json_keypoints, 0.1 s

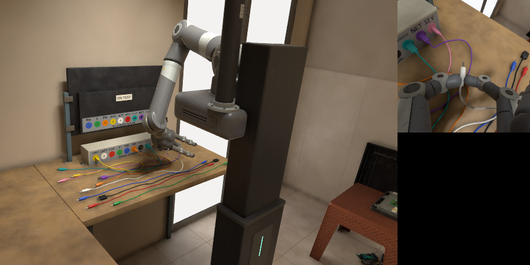R 506 -99 79, 38 -60 -70, -80 -59 8, 4, tips 0 -17 158, 30 126 155, 0 10 161, -30 125 157. Base. Camera -623 775 675, 69 -65 -33, -66 -74 8
{"arm": {"points": [460.5, -26.8, 163.7, 515.4, -92.0, 78.4, 496.5, -106.0, 80.3], "thumb": [0.0, -16.5, 158.3], "index": [30.3, 126.2, 155.4], "middle": [0.0, 10.4, 161.0], "ring": [-30.3, 124.8, 156.9]}, "base": [0.0, 0.0, 0.000]}

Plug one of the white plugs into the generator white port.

{"arm": {"points": [465.2, 11.6, 167.9, 528.5, -45.6, 82.9, 514.4, -59.7, 84.2], "thumb": [0.0, 5.4, 142.7], "index": [30.3, 126.0, 155.6], "middle": [0.0, -23.2, 133.3], "ring": [-30.3, 125.6, 156.1]}}
